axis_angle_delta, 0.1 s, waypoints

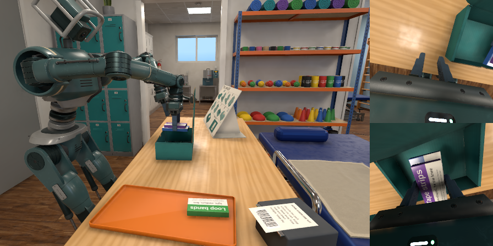R 517 0 117, -1 0 -100, -7 -100 0, 58. L 443 185 140, 26 0 -97, 1 -100 0, 30. Base. Camera 656 -975 386, -10 96 -25, 100 10 -1

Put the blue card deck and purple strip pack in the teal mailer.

right position: 0.2 1.8 -0.2; rotation: 0.07 -0.03 1.00 3.6; gripper: 5.5
left position: 0.0 -0.1 0.0; rotation: 0.79 -0.54 0.29 0.2
base: 0.0 0.0 0.0
